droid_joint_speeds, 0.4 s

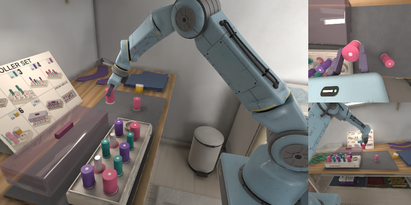R joints 16 45 -19 83 33 48 98, 666 -256 168, 42 8 -90, 18 -98 0, 36. Torso joints 526. Base. Camera 364 413 523, 13 -86 -50, -98 -19 7

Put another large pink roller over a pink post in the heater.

[-0.16, -0.30, 0.24, 0.47, -0.03, -0.17, -0.24, 0.62, 0.002, 0.000, 0.000, 0.000]
